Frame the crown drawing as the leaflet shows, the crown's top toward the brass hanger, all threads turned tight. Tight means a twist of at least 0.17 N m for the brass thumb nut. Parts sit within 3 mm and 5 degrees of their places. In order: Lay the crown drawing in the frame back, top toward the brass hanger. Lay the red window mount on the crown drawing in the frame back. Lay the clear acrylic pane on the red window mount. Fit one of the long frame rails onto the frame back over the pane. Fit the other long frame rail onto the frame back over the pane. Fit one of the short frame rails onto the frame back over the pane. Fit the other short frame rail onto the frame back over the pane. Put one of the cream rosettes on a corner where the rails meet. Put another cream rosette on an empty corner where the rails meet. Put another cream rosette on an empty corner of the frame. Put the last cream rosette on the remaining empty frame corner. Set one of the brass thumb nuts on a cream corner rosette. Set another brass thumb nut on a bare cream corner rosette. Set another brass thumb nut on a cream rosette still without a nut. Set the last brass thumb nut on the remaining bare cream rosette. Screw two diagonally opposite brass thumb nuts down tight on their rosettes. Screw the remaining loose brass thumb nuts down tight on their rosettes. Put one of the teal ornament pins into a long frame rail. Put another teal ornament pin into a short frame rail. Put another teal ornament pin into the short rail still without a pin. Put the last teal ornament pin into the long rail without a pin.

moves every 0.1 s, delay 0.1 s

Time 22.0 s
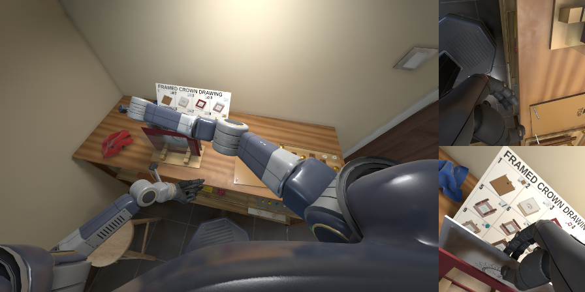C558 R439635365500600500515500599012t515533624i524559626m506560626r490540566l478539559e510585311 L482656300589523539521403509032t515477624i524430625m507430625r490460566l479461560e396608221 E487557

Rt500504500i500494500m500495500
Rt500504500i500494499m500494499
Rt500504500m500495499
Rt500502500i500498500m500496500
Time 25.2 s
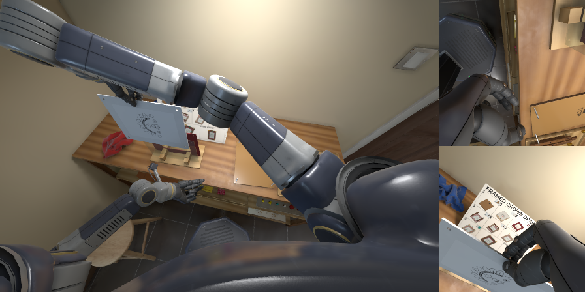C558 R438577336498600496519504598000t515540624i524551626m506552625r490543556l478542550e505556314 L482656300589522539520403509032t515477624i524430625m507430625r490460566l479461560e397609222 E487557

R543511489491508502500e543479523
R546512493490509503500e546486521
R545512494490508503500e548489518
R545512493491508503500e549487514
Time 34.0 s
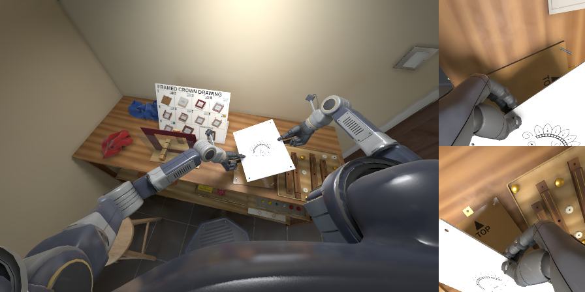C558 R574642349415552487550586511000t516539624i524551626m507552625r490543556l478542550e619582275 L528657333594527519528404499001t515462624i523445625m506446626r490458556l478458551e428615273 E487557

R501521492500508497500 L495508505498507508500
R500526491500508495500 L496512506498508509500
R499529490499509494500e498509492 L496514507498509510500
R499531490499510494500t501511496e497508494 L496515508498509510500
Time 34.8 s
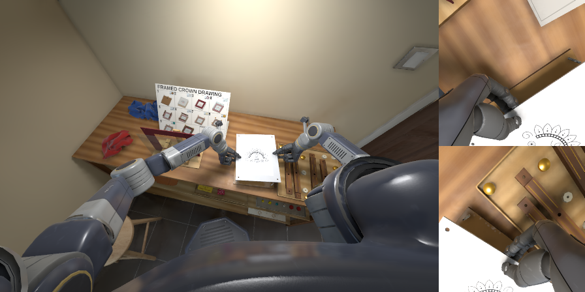C558 R574666343422562507562578495000t516538624i524554627m506553626r490543556l478542550e617591267 L525668339586551494551414495000t515461624i523445625m506446626r490458556l478458551e439605287 E487557

R498505497 L499502500500502502500
R499501498
R499499499500500499500
Li499506498m500508496r500499499
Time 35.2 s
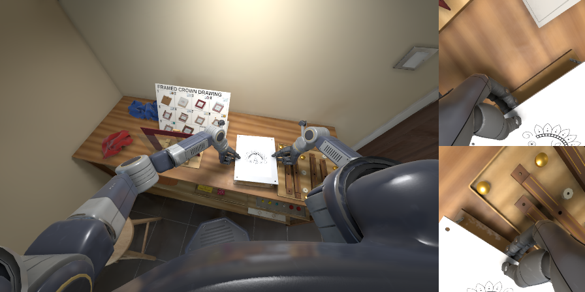C558 R574669342423564508563577492001t516538624i524554627m506553626r490543556l478542550e616593267 L525670340584554491554416493000t515461624i523445625m506446626r490458556l478458551e441603289 E487557

R499499499
R499503499500500500500t500511497i498489496 L500501500500500501500
R500508499499500501500 L500505500499500502500
R500510499 L500507500499500502500
R500510499499500500500 L500508500499500501500
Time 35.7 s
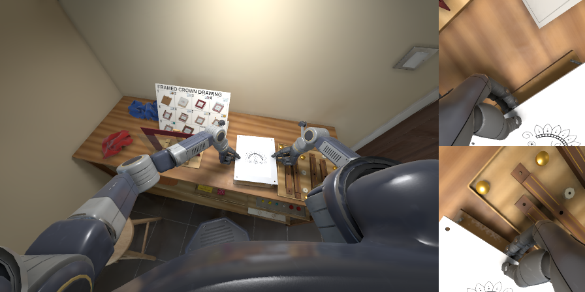C558 R575671342423563508562578492001t516538624i524554627m506553626r490543556l478542550e616594267 L525671340583555490555417494000t515461624i524445625m507446626r490457556l478458551e443603289 E487557

R499508499 L500506499
R499504499 L500504498
R499502499
hold
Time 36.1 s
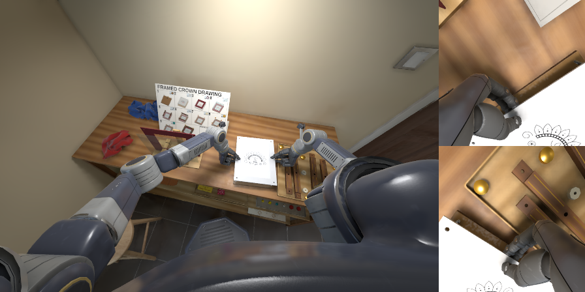C558 R575674342422562507562578491001t516538624i525555627m506554626r490543556l478542550e614595268 L525674340583556490555417495000t515461624i524445625m507446626r490457556l478458551e445603289 E487557

hold
R499501499 L499502499
R498504499499500499500 L499506498499499500500
R498507499e499500507 L499507498
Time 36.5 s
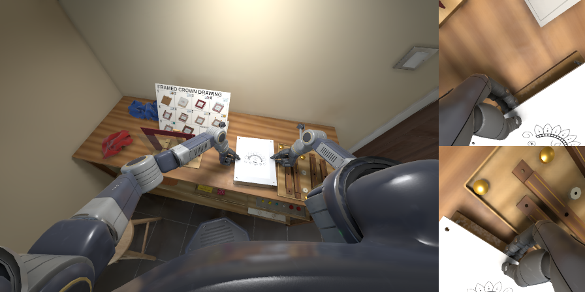C558 R575675342422562507562578491001t516538624i525555627m506554626r490543556l478542550e614596268 L525675340583556490555417495000t515461624i524446625m507446626r490457556l478458551e445604289 E487557

R499507499 L499507499
R499506498 L500507499
R499506498 L500505498
L500502498
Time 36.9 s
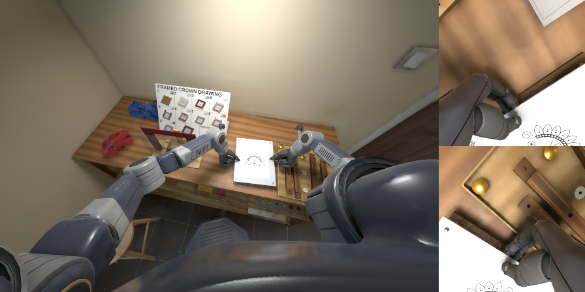C558 R574678342422562507562578490001t516538624i525555627m506554626r490543556l478542550e614596269 L525678340583555490555417496000t515461624i524446625m507446626r490457556l478458551e447604288 E487557

Rt500510497
hold
hold
Rt500505499i499494498m500496498 Lt501494498i499503499m499504498
Rt500501500i500499500m500499500 Lt500499500i500501500m500501500
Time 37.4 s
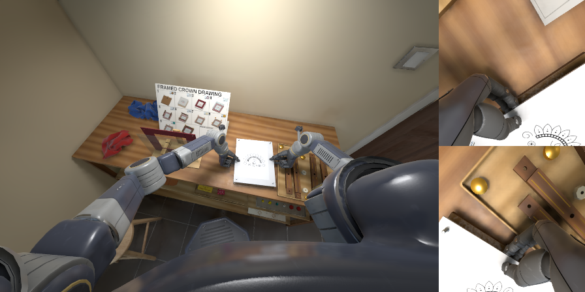C558 R574679342422563507562578490001t516538624i525555627m506554626r490543556l478542550e613597269 L525679340583555490555417496000t515461624i524445625m507446626r490457556l478458551e447605288 E487557

Rt500498500i500501500m500502500 Lt500502500i500498500m500499500
Rt500497500i499502500m500502500 L499499499t500503500i500497500m500498500
Rt500495500i499502499m500503499 Lt500504500i500496500m500496500
Rt499495500i500507499m500505499r500499502l500499501 Lt500504500i500496500m500497499
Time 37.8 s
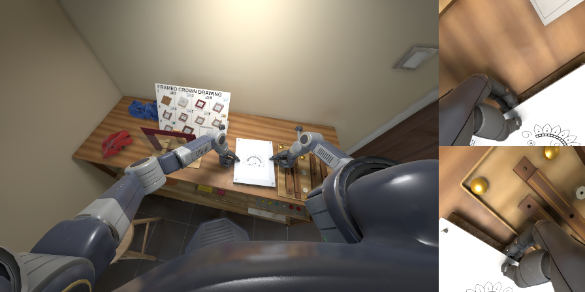C558 R574679342422563507562578490005t516536624i525557627m506556627r490543556l478542550e613597269 L525679340583555490555417496004t515463624i524443625m507444627r490457556l478458551e447604288 E487557

Rt499494500i500508498r501497503l501498505 Li500498500m500497499
Rt499497500i500510498r500499505l500498504 Lt500501500
Rt500501500i499502498r500499503l501498504 Li500501500
Rt500503500i499498500r500501505l500499504
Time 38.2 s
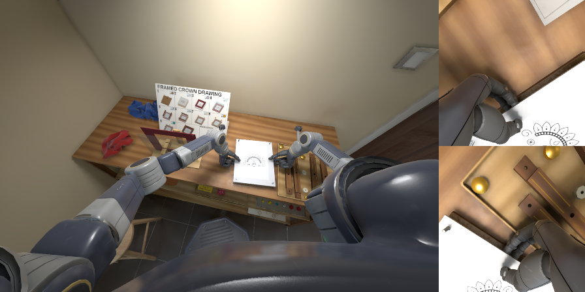C558 R574679342423563507562578490017t515531624i524565626m506560625r490541560l478540554e613597269 L525679340583555490555417496012t515466624i524440625m507440626r490457556l478458551e447604288 E487557

R503500499i500495500r500499505l501500504 L497499499m500501500
R508499498m500501500r500499505 L492498500
R512498497i500498500 L487498500i500501499
R514498497l500500501 L486498500e489499501
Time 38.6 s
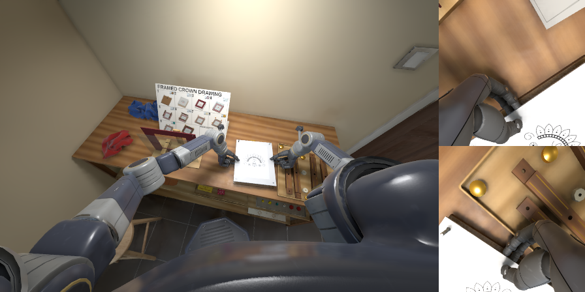C558 R576679342423563507562578490011t515533624i524561626m506559625r490540565l479539558e614596269 L524679341583555490555417496011t515466624i524440626m507440626r490457556l478458551e446605288 E487557

R512495497m500503501 L487495500
R508489498m500504501 L491488500m500498500r500502502l500501502
R504481498m500501500 L494481499i500499501m499499500r500501504
R502476498e507487498 L495476499r501503505l501502506
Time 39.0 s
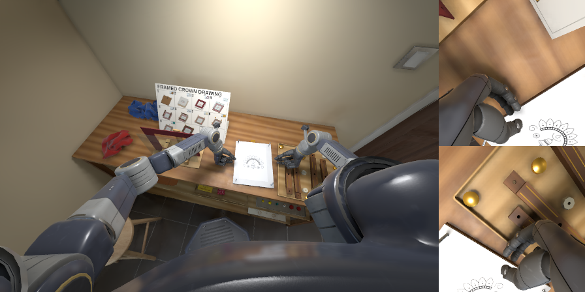C558 R581676342423563507562578490012t515533624i524560626m506561625r490540566l478539559e615595267 L518675341583555490555417496011t515466624i524441625m507440626r490458557l478459552e441604288 E487557

R496476499500498499500t500495500i500505500m500504500 L495476496500500499500t500508500i500491501m499492500r500501506l501501503
R487482501500495497500m500504500 L494479492500499497500t500510500i500490500m500491500l501502504
R474483503501492496500 L492479487500498495500r500500504l501501503
R462479505501489494500 L489474482499497493500
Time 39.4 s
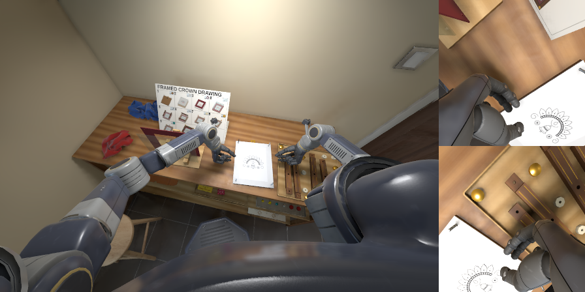C558 R579668342424565504564576492018t515530624i524563626m506564625r490540566l478539559e617590268 L516667340584554491554416496023t515472624i524434626m506434626r490460563l479460556e434604287 E487557

R454475506501487492500e499486533 L488473480499497492500r500500502l500500502e472508484
R451474506500486492500e495484541 L489478481500497492500e476507483
R450474506500485492500e490485544 L488485480500497492500r500500501l500500501
R450475506502485492500e484486546 L486490477500496490500
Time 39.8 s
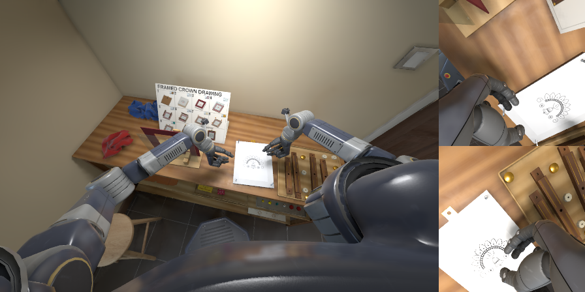C558 R562658344432572491572569506021t515529624i524565626m506565625r490540566l478539559e617585281 L513656332589545495545411499031t515476624i524430625m507430626r490460565l479461559e423607280 E487557

R449476505503485492500e480487546 L482495471500495487500
R448477505503485492500e474487547 L479498465500494485500
R448478505504485492500e468487547 L479501463500494485500
R447478505504484492500e463487545 L482504468501495487500
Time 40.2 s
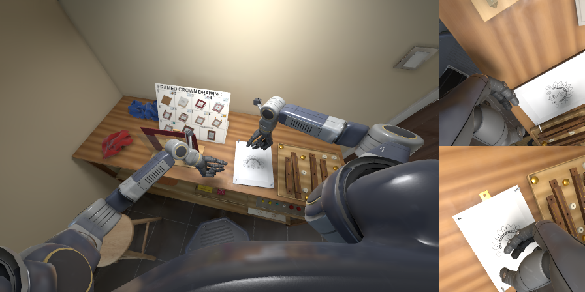C558 R537647346447582479577557528021t515529624i524565626m506565625r490540566l478539559e608578300 L505653318597525503525403502031t515476624i524430625m507430626r490460566l479461560e415617258 E487557

R447480506504484493500e457486543 L485508474501496489500
R448481507504485493500e453485539 L488511480501497491500
R448481506505485493500e449486534 L489516482501497492500
R447481505505484493500e447485529 L488524480501497493500
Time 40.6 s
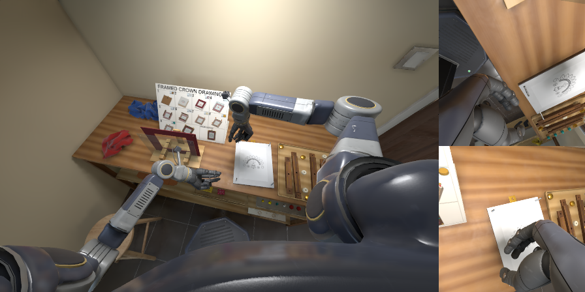C558 R515639349462589473574546549021t515529624i524565626m506565625r490540566l478539559e589572319 L499656309599509510509400501031t515476624i524430625m507430626r490460566l479461560e418625234 E487557

R447481504506484493500e445484524 L488527480501496493500
R446481503507484494500e445486518 L489525483500497494500
R447482503508484495500e447487512 L493520487500498495500
R448484504508485495500e445485508 L496513491500499497500
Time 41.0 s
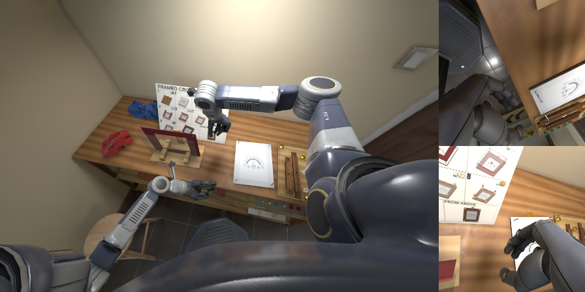C558 R493631350478594475563533570021t515529624i524565626m506565625r490540566l478539559e566565329 L495666301599498515499400500031t515476624i524430625m507430626r490460566l479461560e418624221 E487557

R448484505507485495500 L498507495
R447485504507484495500 L499503497500500500500
R447486504508484496500
R448488504509484497500e451489491
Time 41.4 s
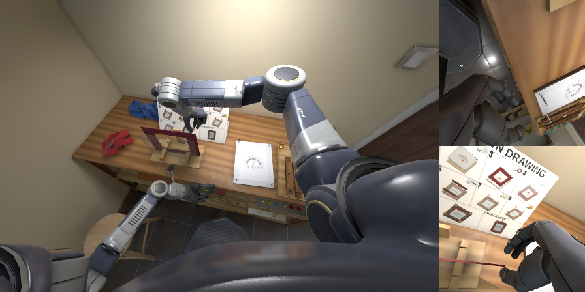C558 R470624352491598482547520586021t515529624i524565626m506565625r490540566l478539559e542559330 L494669300599496516496400499031t515476624i524430625m507430626r490460566l479461560e417623219 E487557

R449489503509484497500
R451489503509485498500
R457493503508486499500
R466496503507488499500
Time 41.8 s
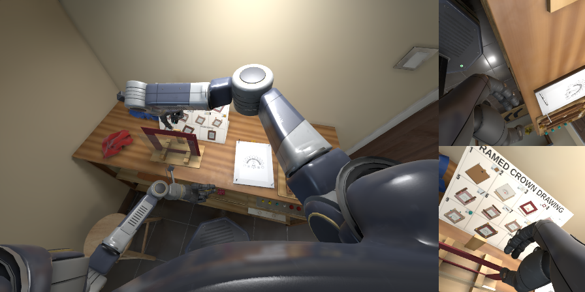C558 R448620354498600493526507596021t515529624i524565626m506565625r490540566l478539559e522557325 L494669300599496516496400499031t515476624i524430625m507430626r490460566l479461560e417623219 E487557

R477502502505492499500
R486508501504495500500
R493511500
R498511500e496505497
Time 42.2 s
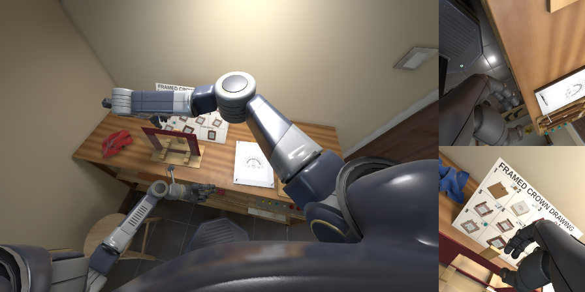C558 R438622356500600500515500599021t515529624i524565626m506565625r490540566l478539559e512558320 L495669300599496516496400499031t515476624i524430625m507430626r490460566l479461560e417623219 E487557

R501508500e496501498
R502503499e499501499 Le500500501
R501501498
hold
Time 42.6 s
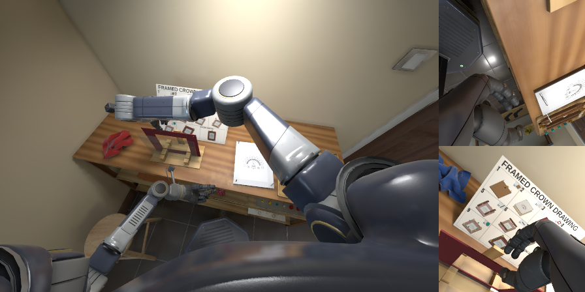C558 R438626356500600500515500599021t515529624i524565626m506565625r490540566l478539559e511559319 L494670300599497516497400499031t515476624i524430625m507430626r490460566l479461560e417623220 E487557

hold
hold
hold
R504499500 L503500499
L504500499
